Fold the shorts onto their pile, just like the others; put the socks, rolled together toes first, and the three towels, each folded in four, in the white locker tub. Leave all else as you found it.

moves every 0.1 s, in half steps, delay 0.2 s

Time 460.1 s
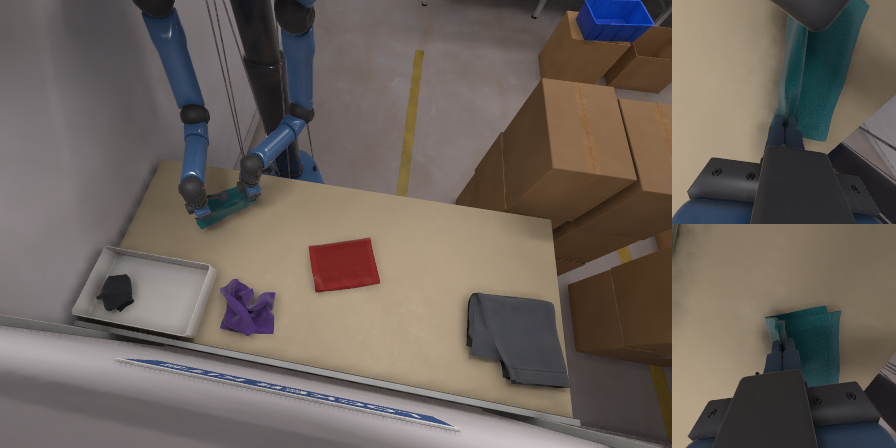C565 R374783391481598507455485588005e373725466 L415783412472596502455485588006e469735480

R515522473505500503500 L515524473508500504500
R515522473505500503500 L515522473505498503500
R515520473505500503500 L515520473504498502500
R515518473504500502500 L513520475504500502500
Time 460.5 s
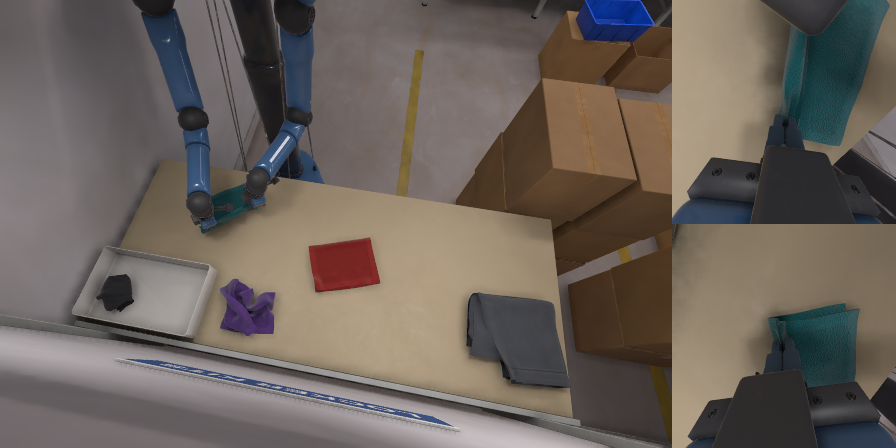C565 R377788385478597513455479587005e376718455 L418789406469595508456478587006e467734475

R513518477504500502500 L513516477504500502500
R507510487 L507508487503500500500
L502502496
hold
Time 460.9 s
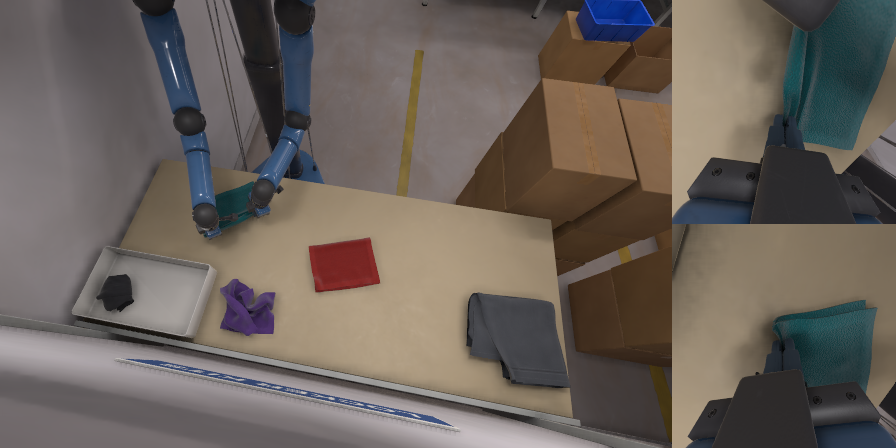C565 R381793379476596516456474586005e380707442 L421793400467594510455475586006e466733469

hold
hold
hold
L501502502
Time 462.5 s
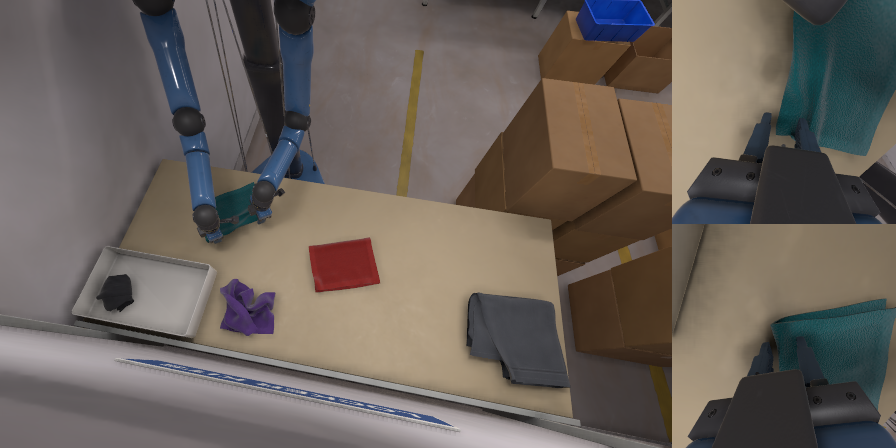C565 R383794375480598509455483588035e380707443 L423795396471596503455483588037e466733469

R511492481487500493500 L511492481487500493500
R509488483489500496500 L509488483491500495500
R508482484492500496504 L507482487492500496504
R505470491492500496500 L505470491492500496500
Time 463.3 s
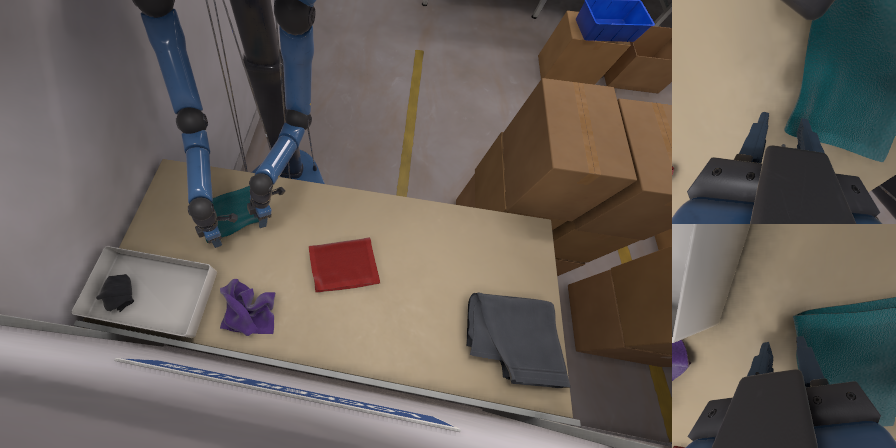C565 R386787368489599492454503589037e377715451 L426787389480597487454503589046e467734472

R490448516496500498500 L491448517
R493470511 L493470511499500498500
L498490501
hold
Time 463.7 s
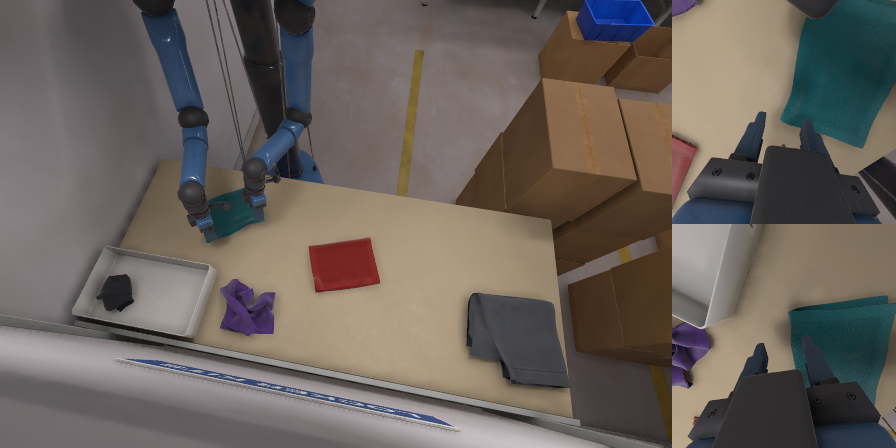C565 R384773372492599486454509588050e375721459 L424773393483597482454509588051e467734474

L500500500
R498500501 L500500500500502500500
R490500510500492500500 L498500497500510500500
R479500519500484500503 L495500494500518500503
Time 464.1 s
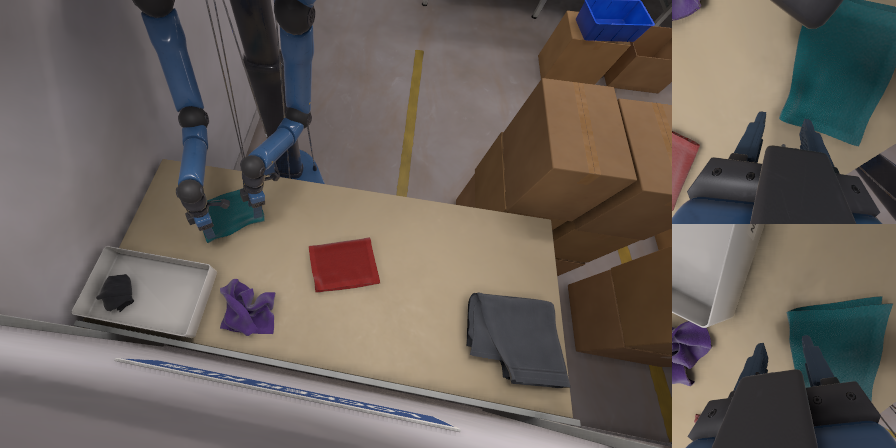C565 R384772372492599486454508588050e375721459 L424772393483597482454509588051e467734474

R473502524500480500500 L495502491502524499500
R474502525500478503505 L495504491502526499505
R473504527500478503500 L494502489502528499500
R474504528501476502504 L493502491500530497503
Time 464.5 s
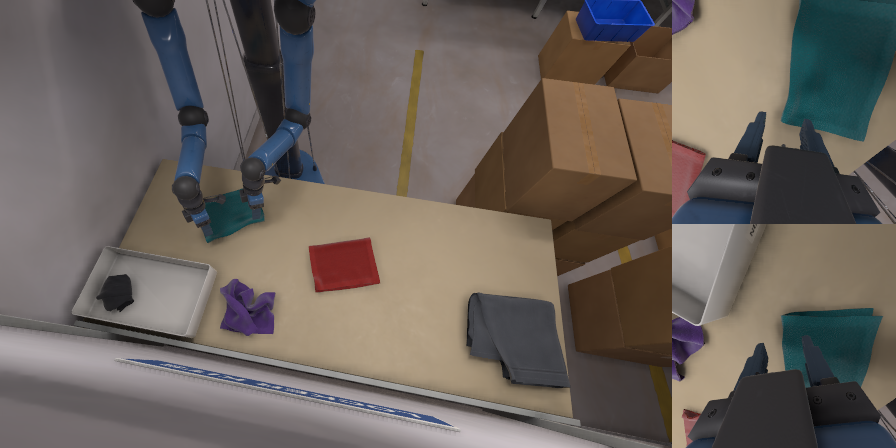C565 R380772375493599485445509583050e373723463 L424773391481597484466508593051e466734472

R476504531501474502500 L493504491500530497500
R477504533500474503503 L491504492502532499500
R479506534500472503500 L491504492502534499500
R482506535500470503500 L490504490500534497505
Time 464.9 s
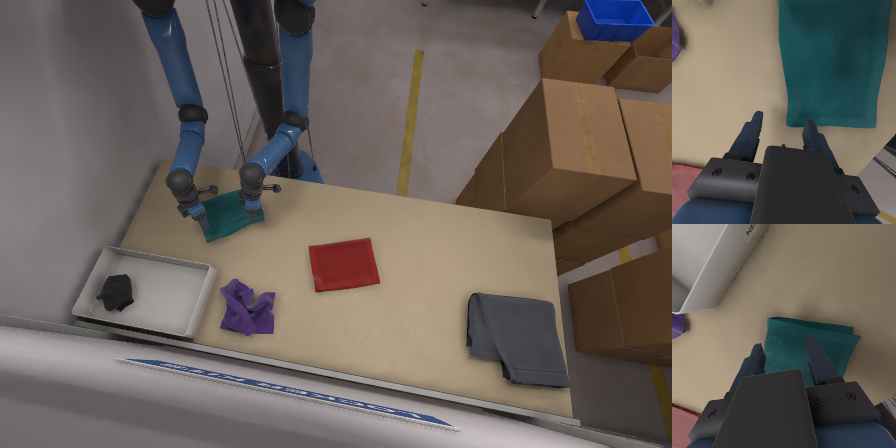C565 R374773382495599484431508572058e370727470 L422774389480597489488508599059e464733468

R486506534501470502500 L490506490500534497500
R491506535501470502505 L490504490502536499503
R499506534500470503500 L491506492502536499500
R503506533500470503500 L489506493500536497500
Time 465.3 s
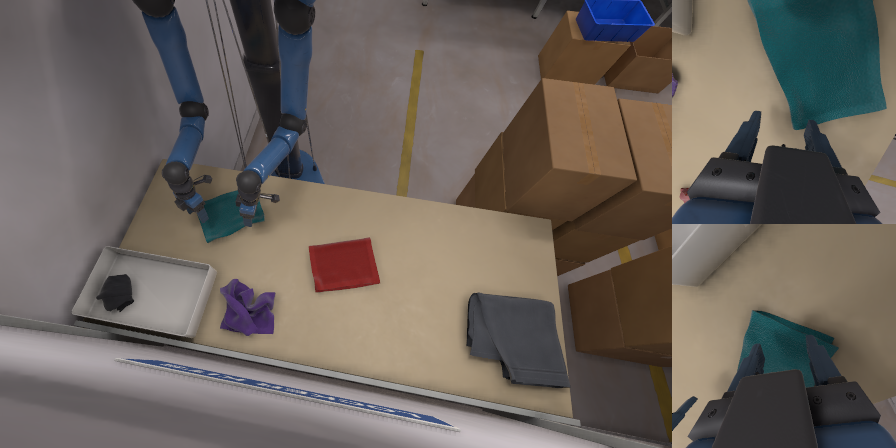C565 R370775390497599483415506552065e368731480 L420775387479598497518507598067e462731461

R507506532500470503500 L488506494500536497500
R511508534500470503500 L485506494500538497500
R514508535501470502500 L480508498503538498500
R514508535501470502500 L477508500503536498500
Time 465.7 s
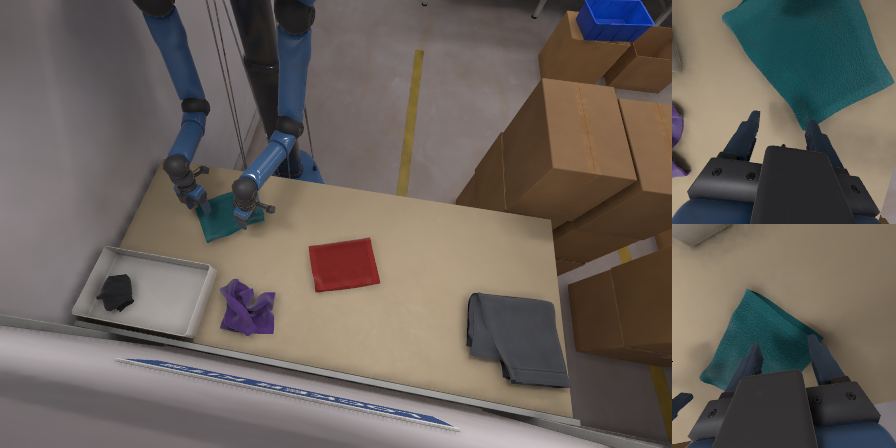C565 R371776397499598482406505533066e368733486 L418776385481598503542506591066e460729457

R514508535498470501500 L474508500500534497500
R518510536498470501500 L473508501500534497500
R518510536501472502500 L471508502502534499500
R519508534501472502500 L470508503502532499500
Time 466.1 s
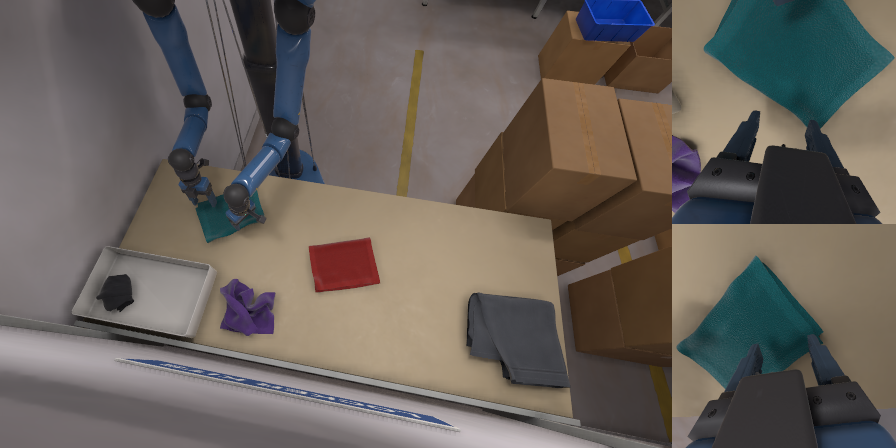C565 R374778404502598482401503510066e368734494 L413779385485598509566503575066e456726452

R521508534501474502500 L470508503500530497500
R523510533501476502500 L470508503499530498500
R523510530498478501500 L471508505500528500500
R524508527498478501500 L471508505502526499500
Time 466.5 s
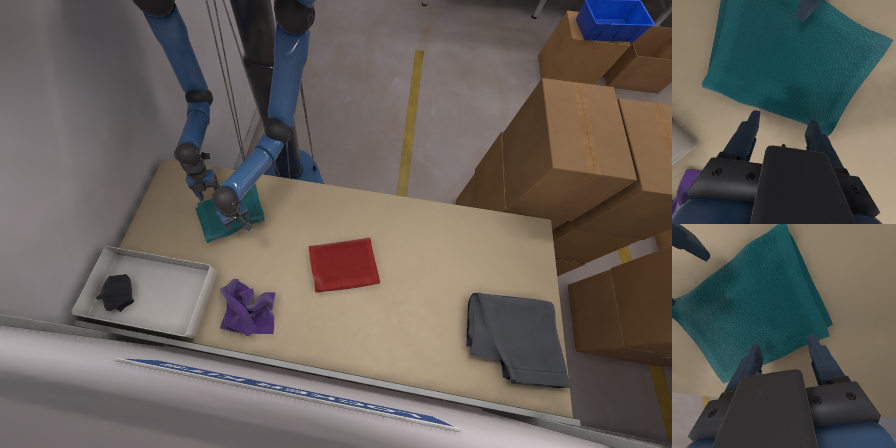C565 R379780412504598483401502488066e367735501 L406780385489599513583501556066e451723448

R523506526501480502500 L474508505502524499500
R521506524501482502500 L477506503502520499500
R513504513500490500500 L487504503500512500500
L496500501
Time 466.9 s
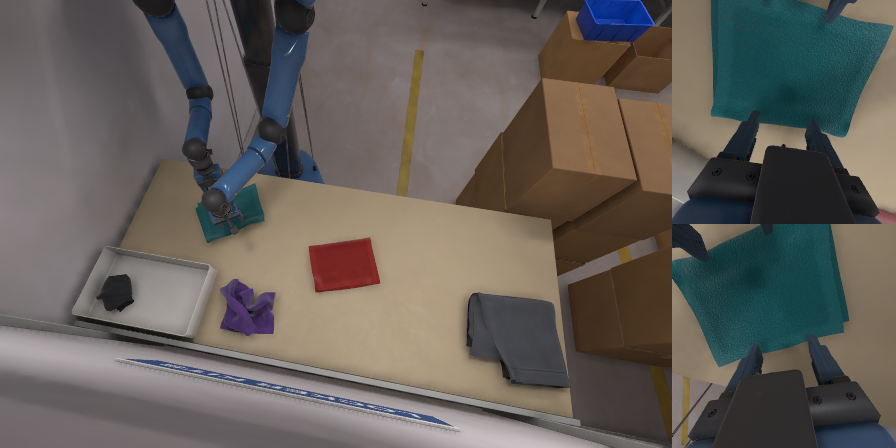C565 R384782419505599484404501472066e367735506 L400782387493598516593500538066e446720445

R501500502
R501500502500500500500
hold
R502508499 L502508499
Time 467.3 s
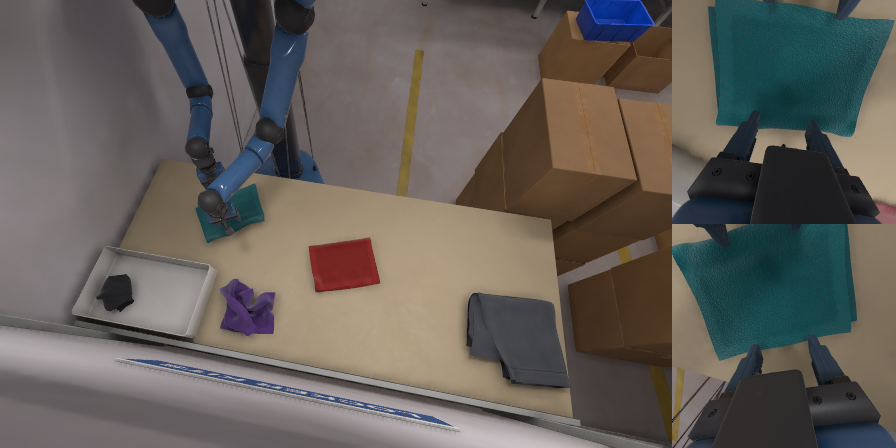C565 R385783420506599484406501467066e367735508 L398783387494598516594500533066e445719444

R502520499 L503520498
R503526498 L503526498
R503528498 L505528496
R503530498 L505528496
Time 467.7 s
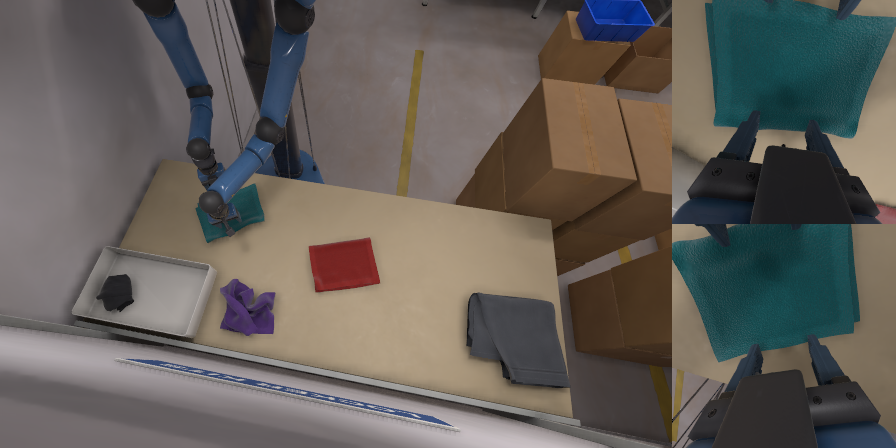C565 R386785420506598484406500467066e367735508 L398785387494598517594500533066e445719444

R503530500 L503528498
R503526500 L503526498
R503522500 L503520498
R502512499 L502510499
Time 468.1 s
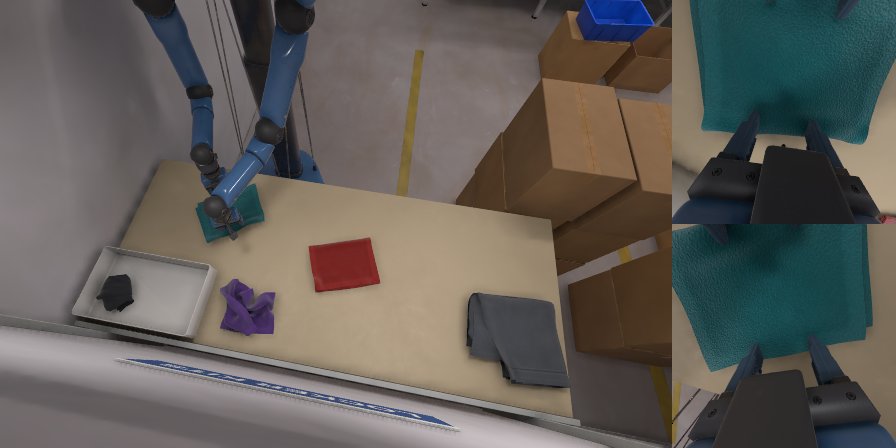C565 R386792420506599484406500467066e367735507 L399792386494598517594500533066e444718442

L501504502
hold
hold
hold
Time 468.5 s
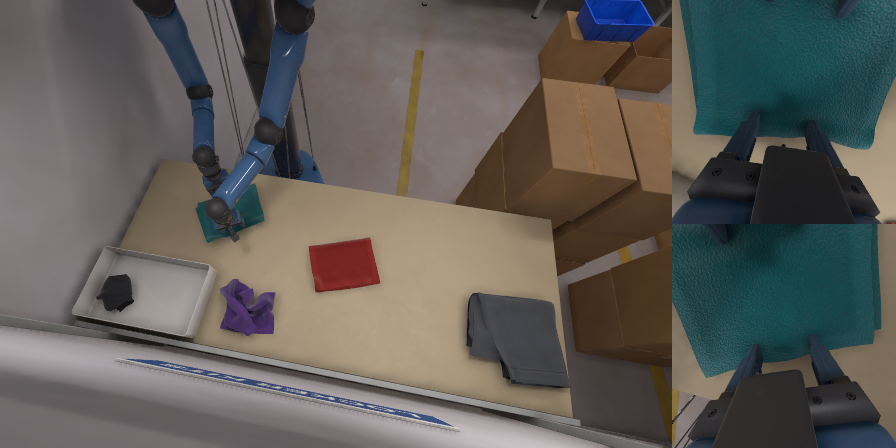C565 R387794420506598484406500467065e367735507 L399794386494598516594500533067e444718442

R500502500
L501504502
R500504500
hold
hold
L501506502
R502504499
L501504502
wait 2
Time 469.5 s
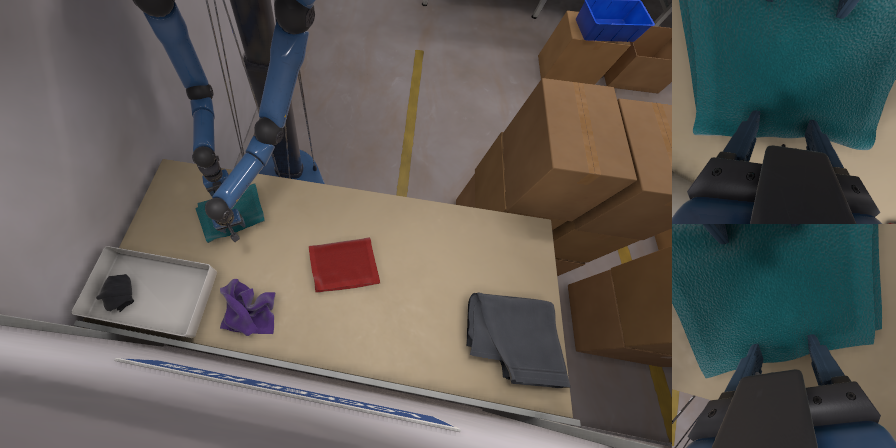C565 R387795420506599484406500467065e367735507 L399794386494599516594501533067e444718442

R500504500500500500493 L501504502502500499493
hold
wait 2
R500504500500500500497 L501504502500500500493
hold
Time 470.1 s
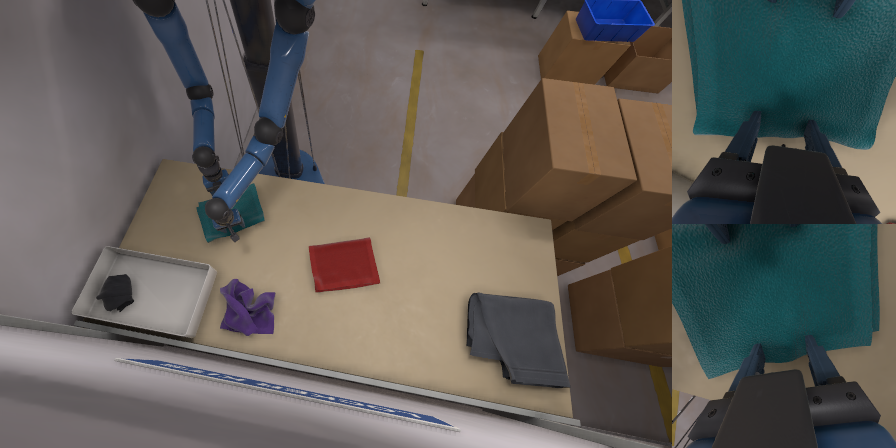C565 R387795420506598484406501467059e367735507 L399794386494598516594500533060e444718442

L501506502
hold
R500504500500500500493 L501504502502500499493
R500506500
R500506500501500502496 L501504502502500499496
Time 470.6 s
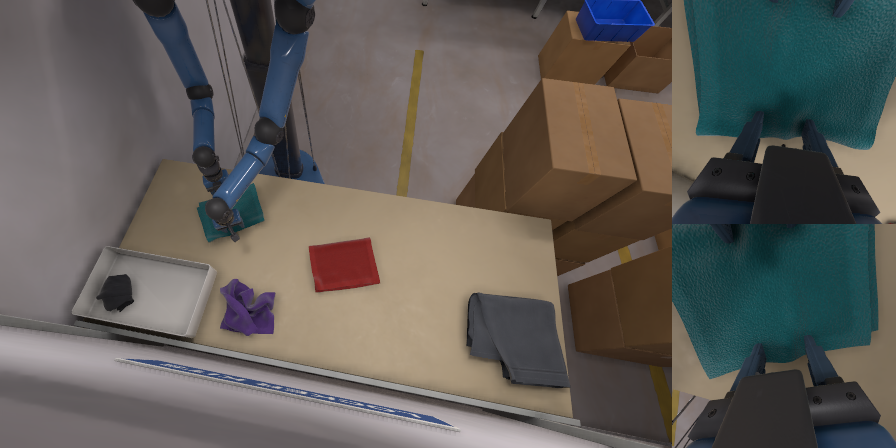C565 R387795420506598484406501467056e367735507 L399795386494599516594501533057e444718442

hold
L501506502
hold
R497504500500500500493 L501504502500500500493
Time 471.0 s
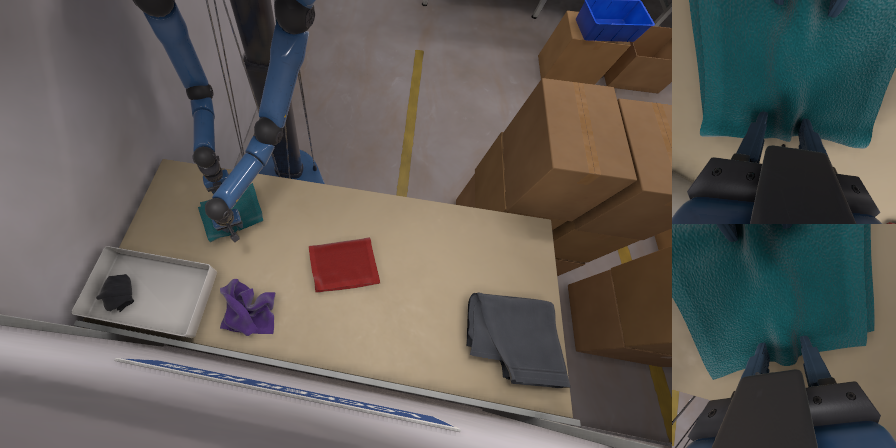C565 R387795420506599484406500467046e367735507 L399794386494598516594500533047e444718442

hold
R500506500500500500496 L501506502502500499496
hold
hold
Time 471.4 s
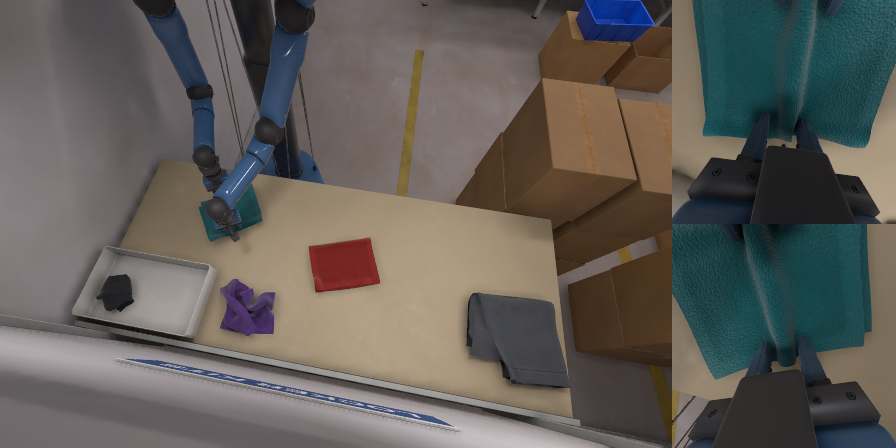C565 R387795420506598484406501467036e367735507 L399795386494599516594501533037e444718442

hold
R498504501500500500493 L501506502502500499493
R498506501
R500506500501500502497 L501506502500500500496
hold
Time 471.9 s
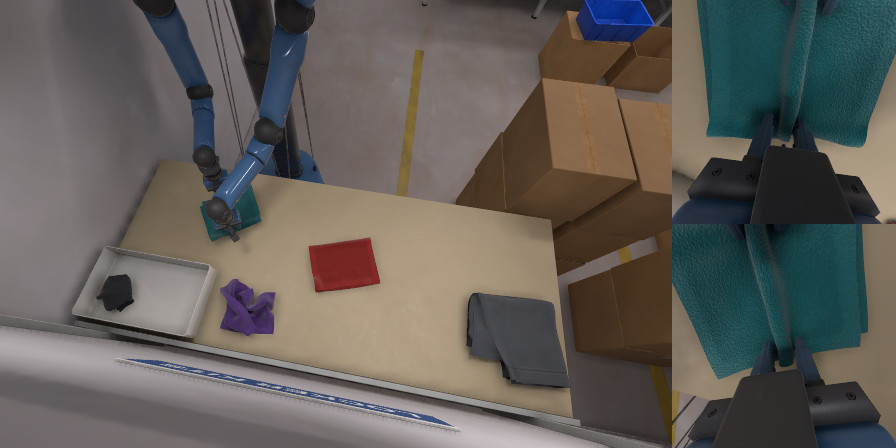C565 R387795420506598483406501467029e367735507 L399795385494598516594500533031e444718441

R497506500500500500497
hold
R500506500500500500493 L501506504502500499493
hold
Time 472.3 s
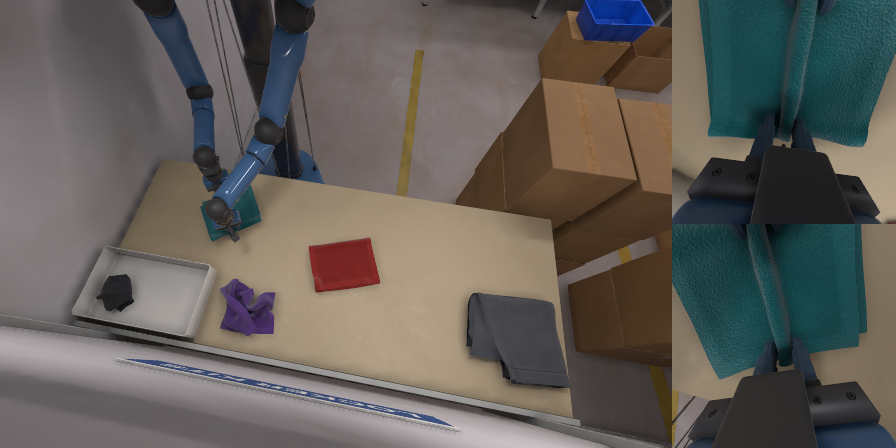C565 R387795420506598484406500467025e367735507 L399795385494599516594501533028e444718442

L501506502502500499497
hold
hold
hold
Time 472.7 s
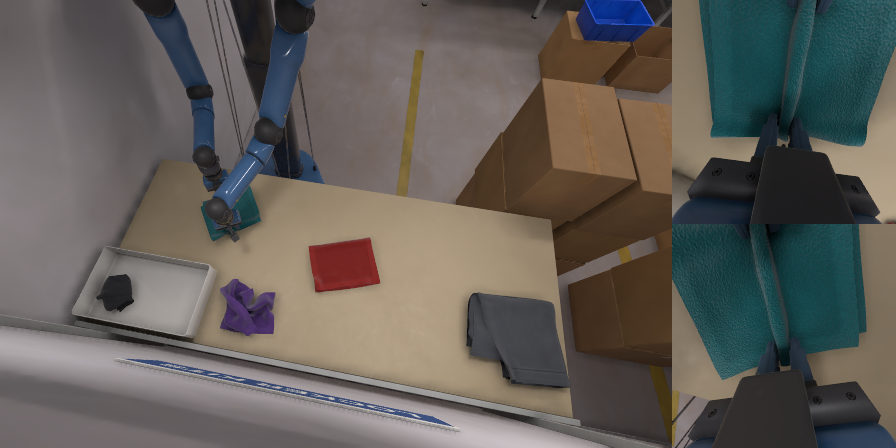C565 R387795420506598483406501467019e367735507 L399795385494599516594500533020e444718442

R500506500501500502493 L502506503502500499493
hold
R498506501500500500493 L501506502500500500494
hold
R500506500502500499494
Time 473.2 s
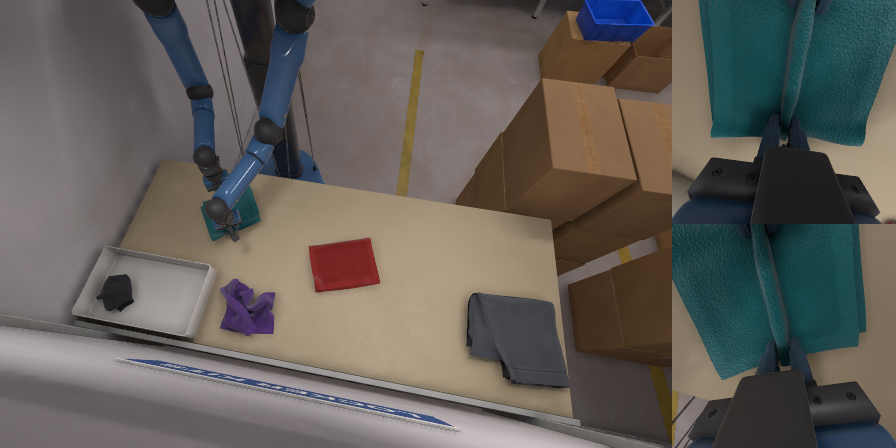C565 R387795420506599484406500467018e367735507 L399795386494598516594500533016e444718442

hold
R500504500 L501506502502500499495
hold
R500506500500500500494 L501506502502500499492
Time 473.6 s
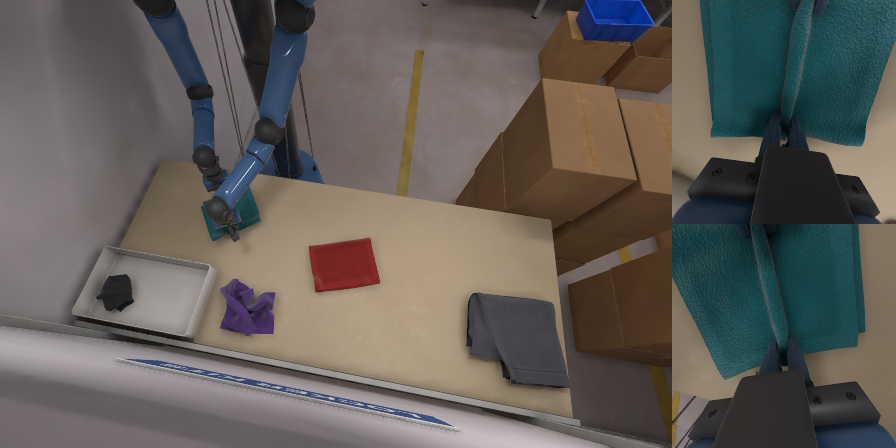C565 R387795420506598484406501467014e367735507 L399795386494599516594501533014e444718442

hold
hold
hold
R498502501501498502500 L501504502500500500500
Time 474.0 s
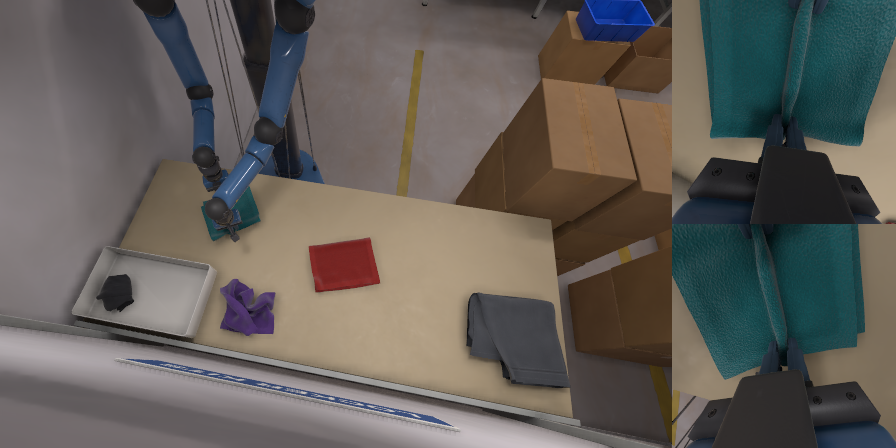C565 R387795420506598484406501467014e367735507 L399795386494598516594500533009e444718442

R498484501500496503500 L500486503500498503500
R498464501499496506500 L498466501498498504500
R497452500498496507500 L499452498498498504500
R496448498498496507500 L500448500499496506500
R493448498498496507500 L500446500498494507500
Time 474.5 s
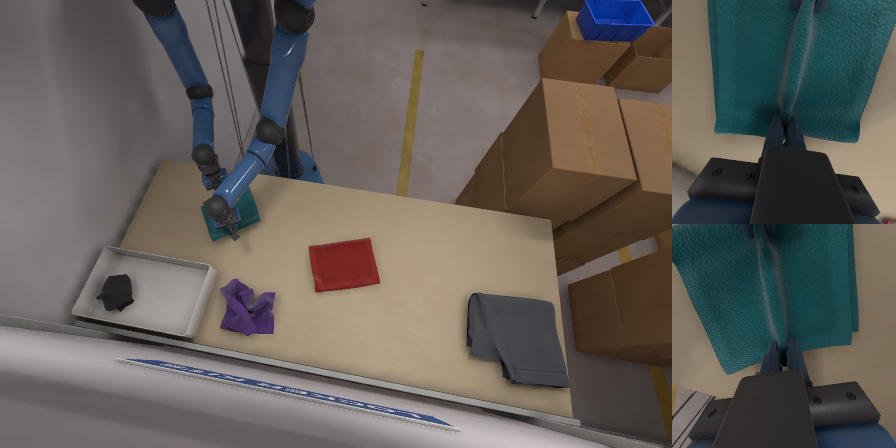C565 R387791420505599484406499465013e367735507 L399791386493599515594502534009e445720444

R489448493496494508500 L499448498496492508500
R485448487495486509500 L498448494496488511500
R480448480496480511500 L500448490496482511500
R473446473494476512500 L501448489494474512500
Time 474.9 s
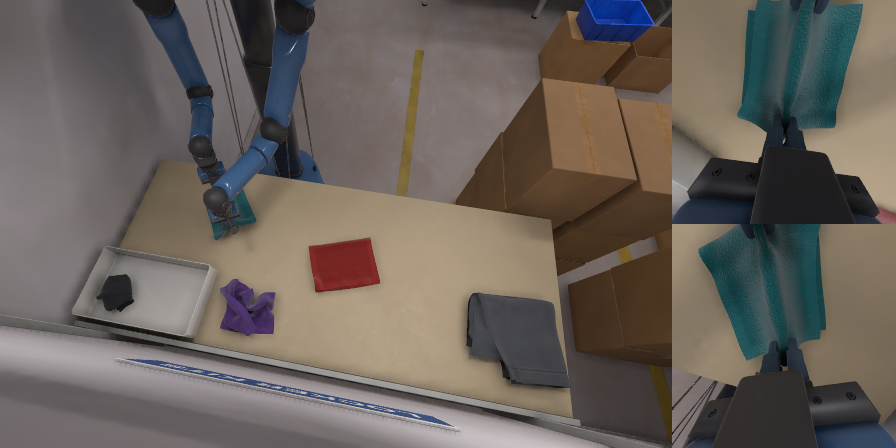C565 R385779419500598481408493462013e367735506 L399779386487598513592507538009e448722446

R469448466493472513500 L502448486493470513500
R467450465493470513500 L499450486493470513500
R469452461491470512500 L496454482491470512500
R470456458490472510500 L494456479490472510500
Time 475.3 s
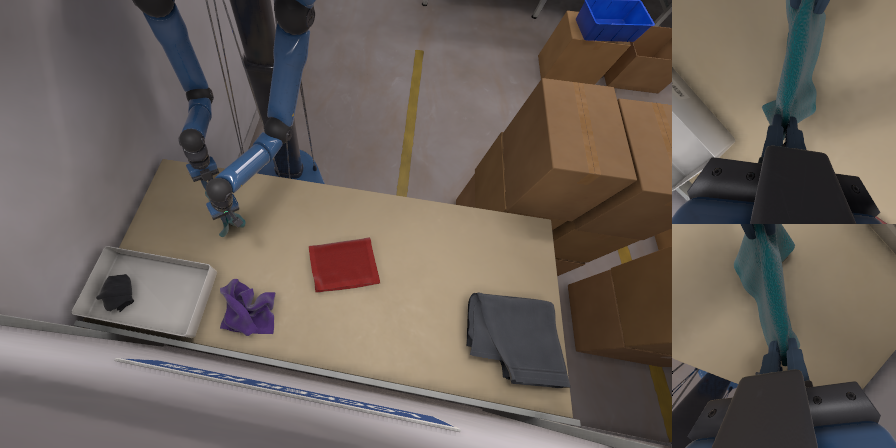C565 R379767413495597476418483446013e368735501 L399767383476597505583518554009e451724449

R468460456490474510500 L491460479492474509500
R466460450490474510500 L489462476492474509500
R467460447491474507500 L488462471492474509500
R467462442491474507500 L487462467491472507500
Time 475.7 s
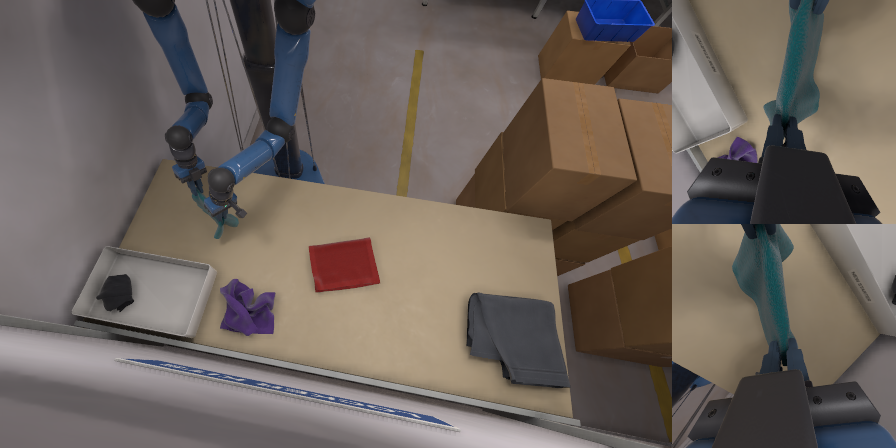C565 R372757404493595468433472431013e368734495 L398757379469595493567528569009e453725450

R466464437491474507500 L484464467489472509500
R466466437489476506500 L482466464489474506500
R468470436489478506500 L482470461489476506500
R469474435491478505500 L482474461491478505500
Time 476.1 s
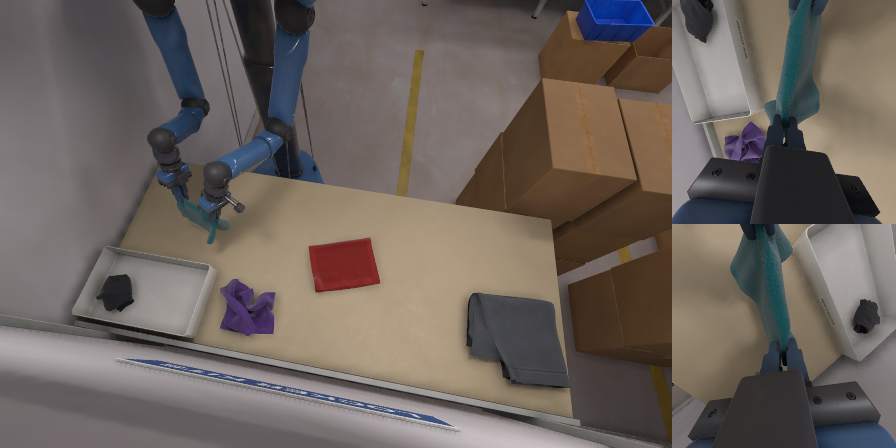C565 R365749391495592461451464421013e367732484 L395749372466592479550537578009e451724449

R471478437491480505500 L481478459491480505500
R473482440490484503492 L481482456491484505500
R477486442491486502500 L481486456492486503500
R477488442494488502500 L481488456492486503500
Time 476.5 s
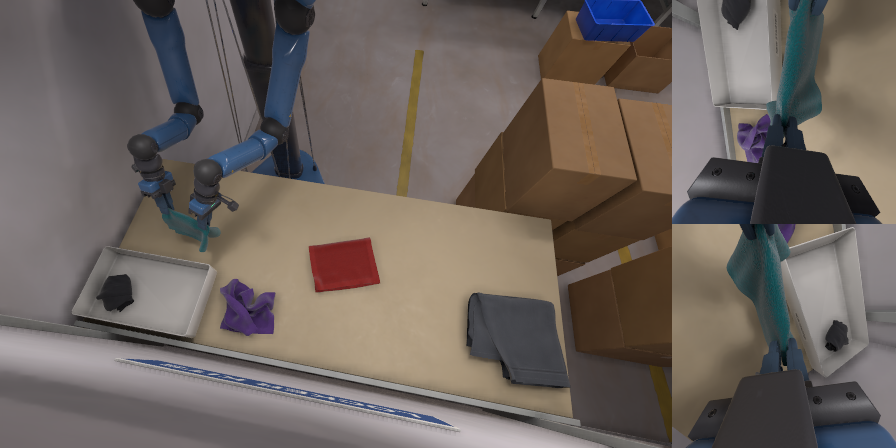C565 R358743376499589454466457417013e364729473 L390743363467589467535544583009e448721446

R477488442494490502500 L484490457492488503500
R480488442494490502500 L484490457494490502500
R481490444494490502500 L484490454494490502500
R480492445494492502500 L484492454494490502500
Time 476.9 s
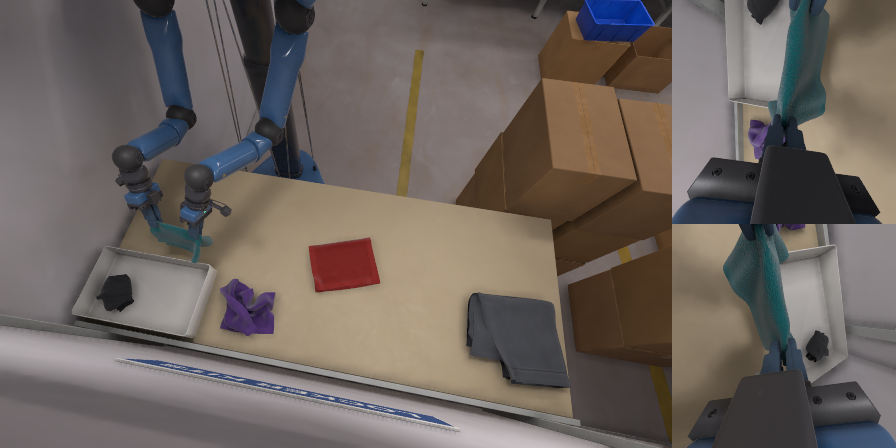C565 R352741363503586450475452416011e361724464 L386741353469586459526549583009e444717441

R482494445494492502500 L483494455496490501500
R484494447496494501500 L484494457496492501500
R483494450496494501500 L487494457496494501500
R484496454496496501500 L487496457496496501500
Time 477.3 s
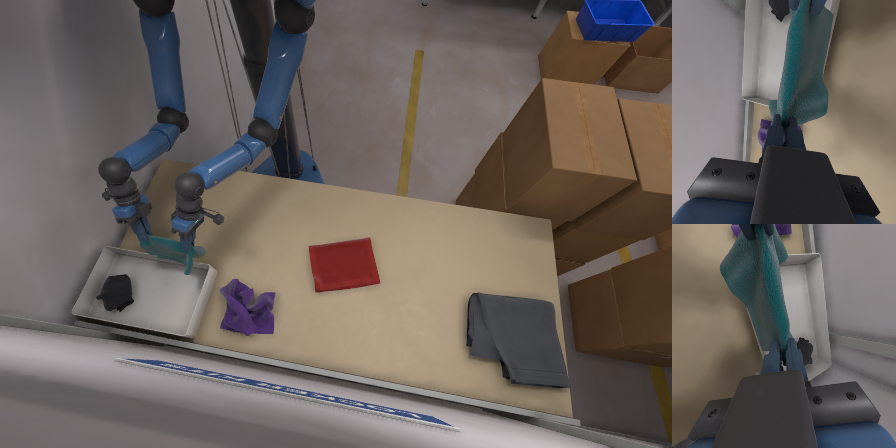C565 R348739348505584446482448416011e357716453 L382739341472584454518552583009e439709433

R488498459496498501500 L488496461496496501500
R493498475497498500500 L493498478
hold
L501498502
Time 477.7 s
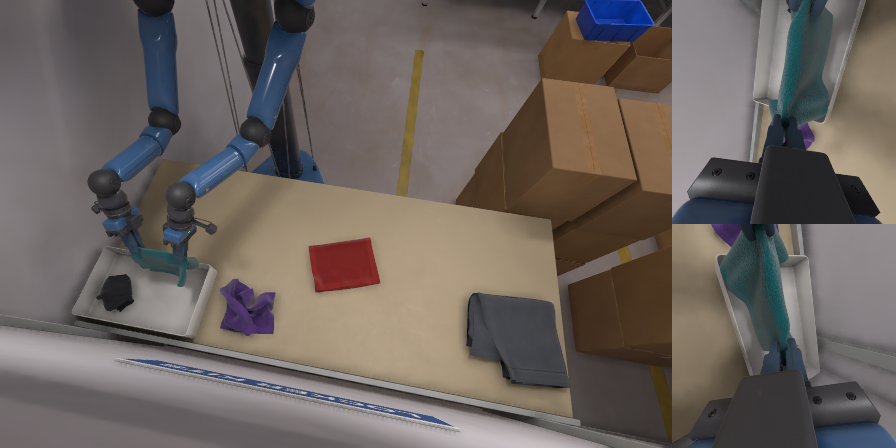C565 R345739339507583444485446417011e355712447 L379739333473583451516554583008e437704429

hold
hold
hold
hold
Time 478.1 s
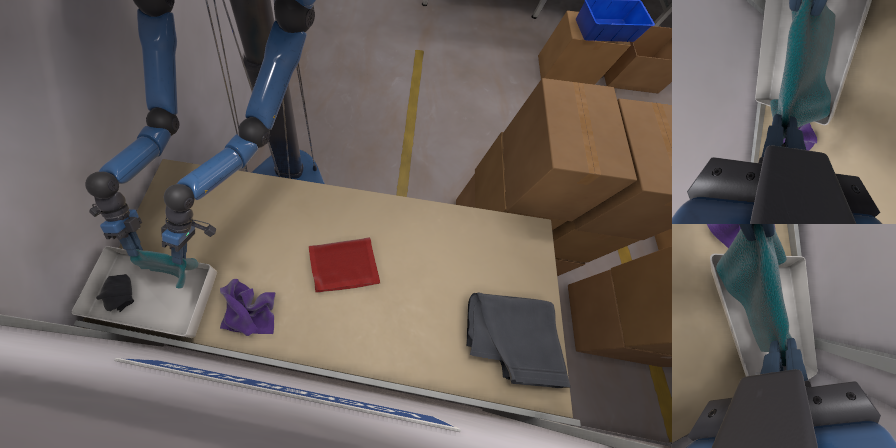C565 R344738338507583444485445418011e355711447 L379739332473583451516554582008e436703428

hold
hold
hold
hold
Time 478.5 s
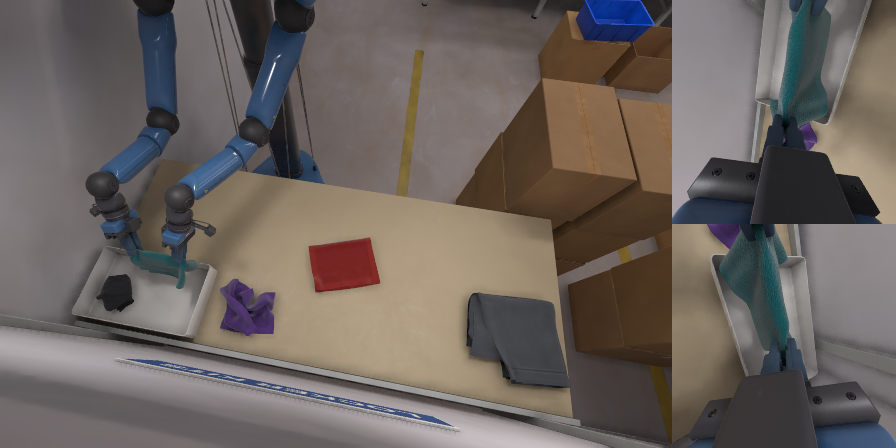C565 R344738338507583444485446417011e355711447 L379739332473583451516554582008e436703428

hold
hold
hold
hold
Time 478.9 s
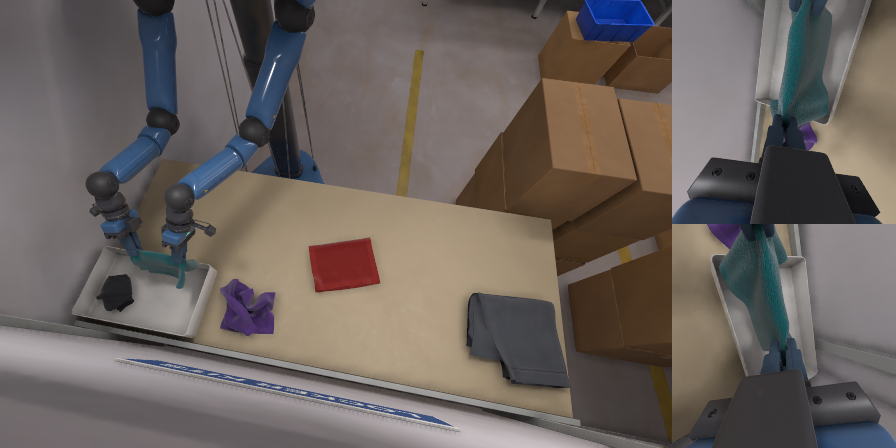C565 R344738338507583444485446418011e355711447 L379739332473583451516554582008e436703428

hold
hold
hold
hold
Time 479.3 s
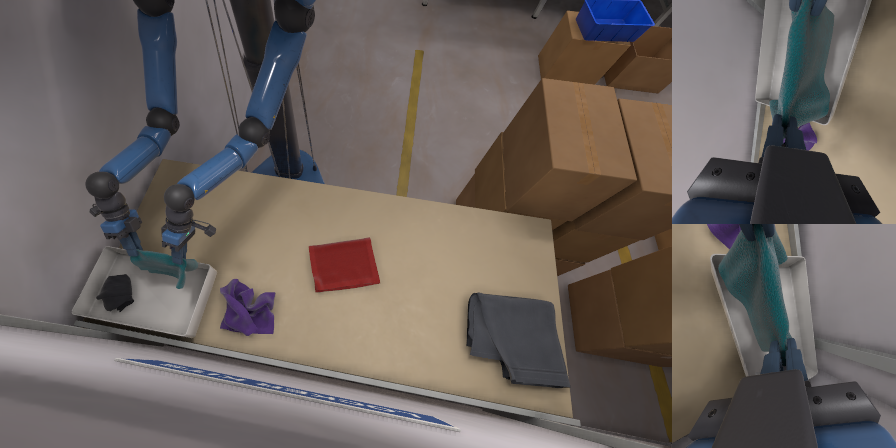C565 R344738338507583444485446417011e355711447 L379739332473583451516554582008e436703428

hold
hold
hold
hold
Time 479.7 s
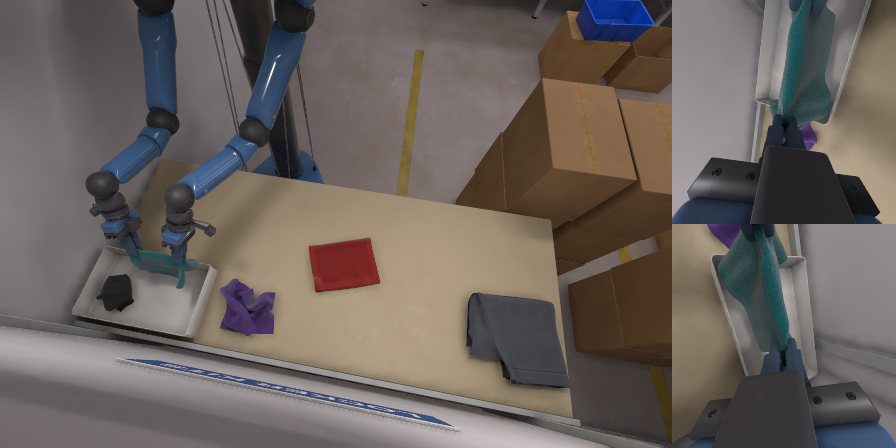C565 R344738338507583444485446417011e355711447 L379739332473583451516554582008e436703428

hold
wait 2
B501500500
B505499500
B511498500
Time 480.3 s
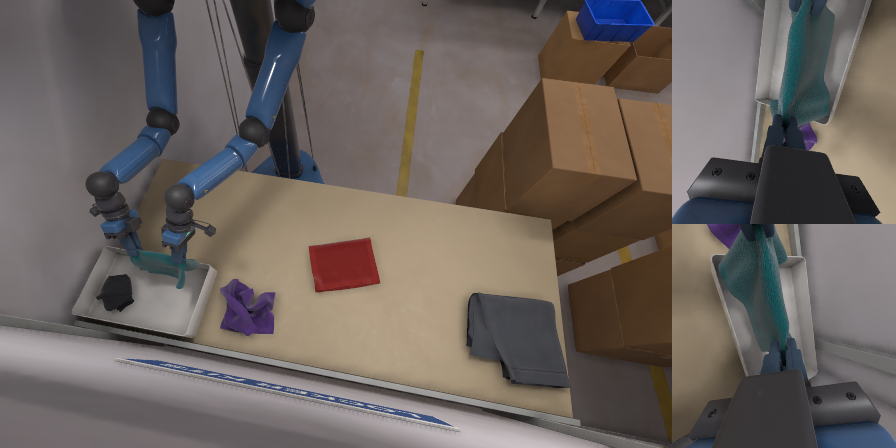C565 R344738338507583444485446417011e355711447 L379739332473583451516554582008e436703428

B517497500
B521496500
B524495500
B526494500
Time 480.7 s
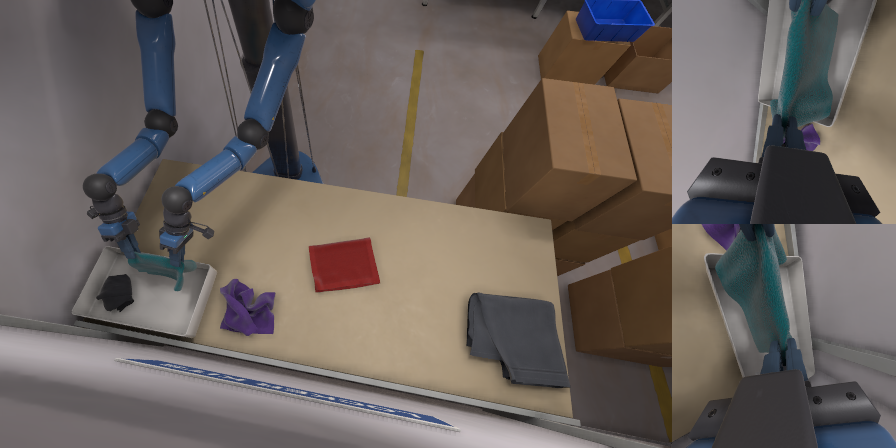C565 R343738335507582444485445418011e353711443 L378738329473582450516555582008e435703424

B527494500
B527495500
B527495500
B526495500
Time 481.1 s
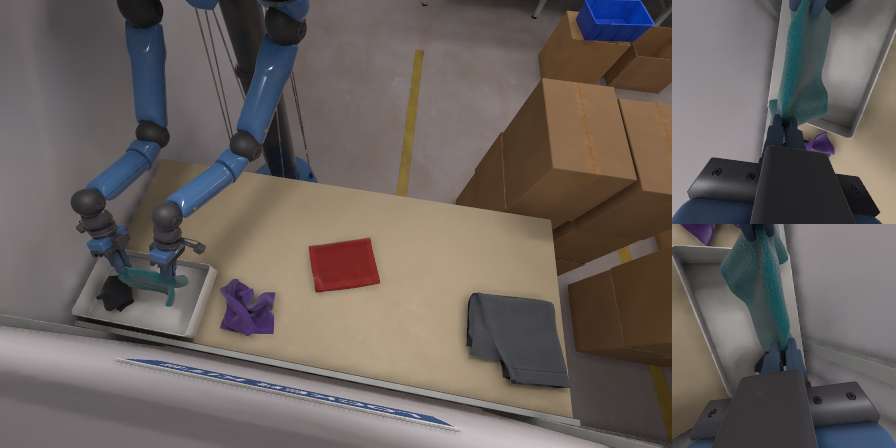C565 R338739323507583444485446417011e349711432 L373739317473583451516554582008e430703413

B523496500
B519497500
B515497500
B510498500
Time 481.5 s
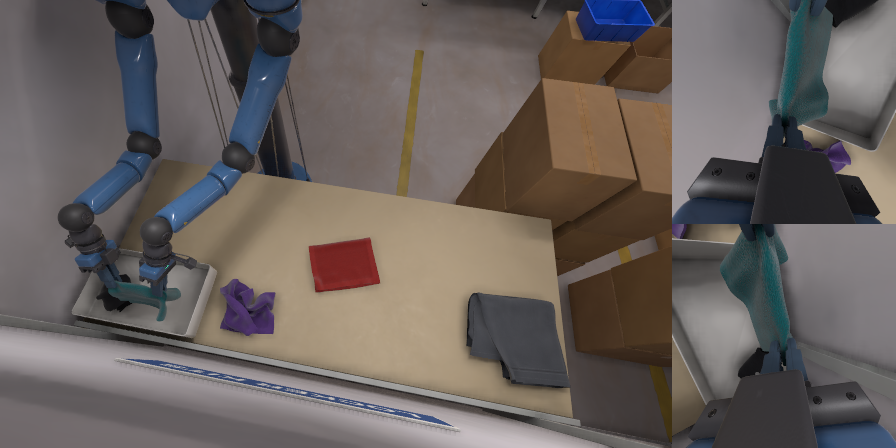C565 R334739312507583444485446417011e345711421 L369739306473583451516554582008e426703402

B505499500
hold
hold
hold
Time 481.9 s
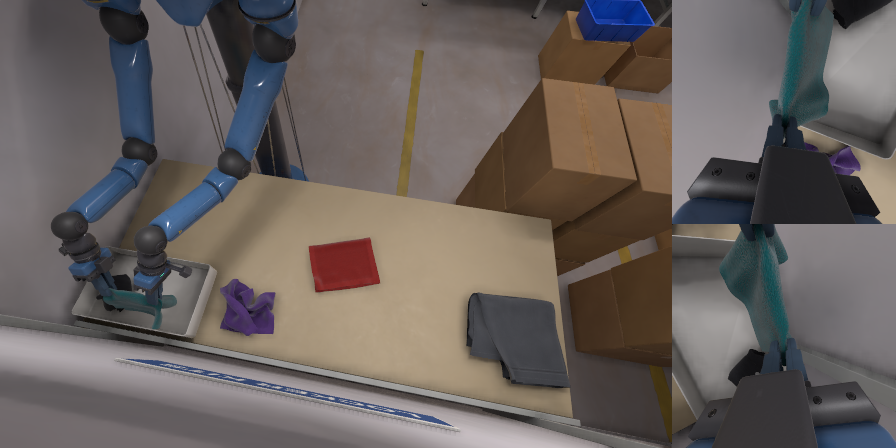C565 R332739308507583444485446417011e343711416 L367739301473583451516554583008e424703398

hold
hold
hold
hold
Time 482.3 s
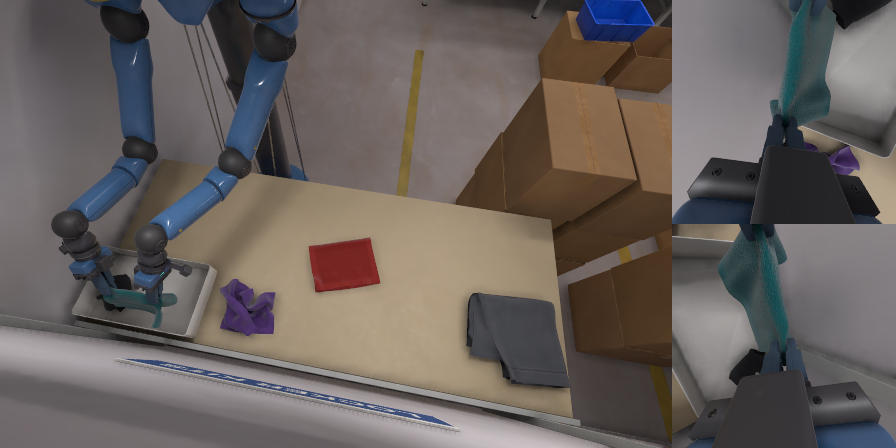C565 R332738308507583444485445418011e343711416 L367738302473583451516554582008e424703398

R501500502 L501500502
R501510502e500512500 L501510502e500512500
R501526502e500528500 L501526502e500528500
R500540500e500540500 L500540500e500538500
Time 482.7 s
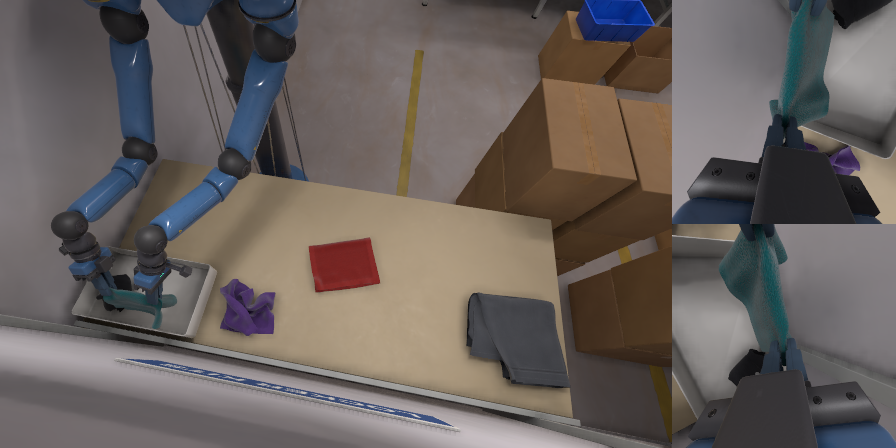C565 R332739308507583444485446417011e343711416 L367739301473583451516554582008e424703398

R499550498e500542503 L499550498e501542502
R500546500e501542502 L500546500e500540500
R500540503e500540500 L501540502e500540500
R500536503e500538500 L501534502e500538500
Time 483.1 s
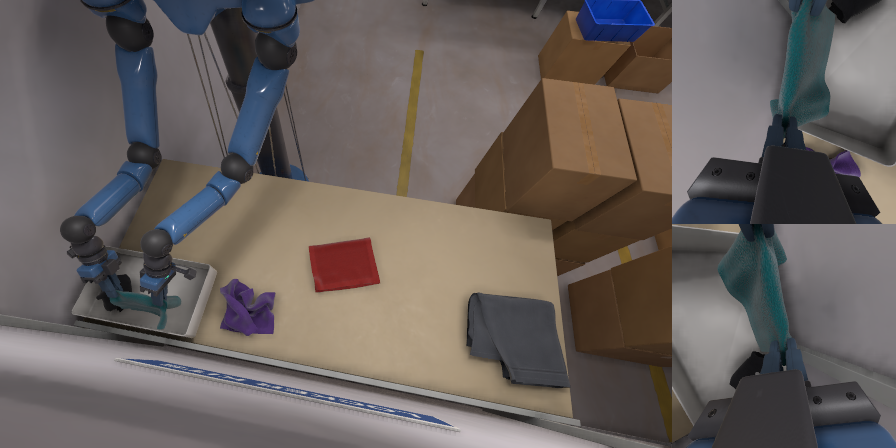C565 R332747308507583444485445418011e343719417 L367748302473583451516554582008e424711398

R501534502e500538500 L501534502e500538500
R500536500e500538500 L500536500e500538500
R500536500e500538500 L500536500e500538500
R500532500e499538498 L500532500e500538500
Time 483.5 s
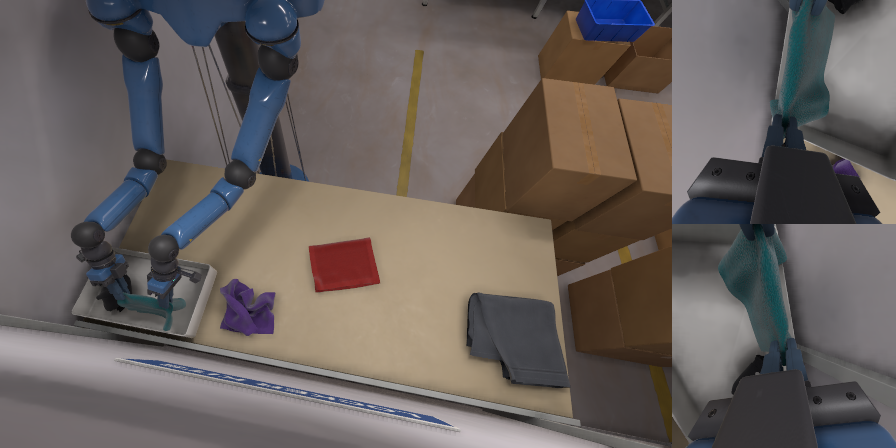C565 R332756308507583444485445418011e343728417 L367756302473583451516554582008e424720398

R500522500e499534496 L500522500e499536498
hold
hold
hold
